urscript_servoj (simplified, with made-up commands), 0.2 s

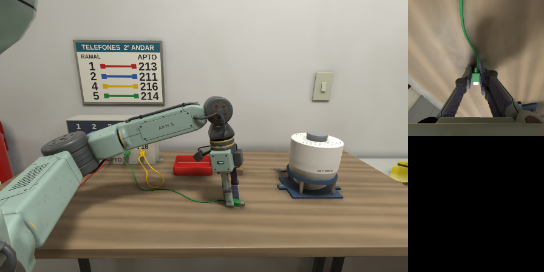R joints -25 92 74 101 -99 -96 23, 670 -249 21, -3 -17 -98, 98 -18 0, 16. Torso joints 585. Base. Camera 134 -243 362, 95 12 -29, 13 -99 1
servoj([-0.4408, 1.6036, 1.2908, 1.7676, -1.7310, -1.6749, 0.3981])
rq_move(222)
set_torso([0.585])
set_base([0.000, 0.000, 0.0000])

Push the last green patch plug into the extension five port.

servoj([-0.4399, 1.6673, 1.2603, 1.7440, -1.7901, -1.6918, 0.3651])
rq_move(255)
set_torso([0.582])
set_base([0.000, 0.000, 0.0001])
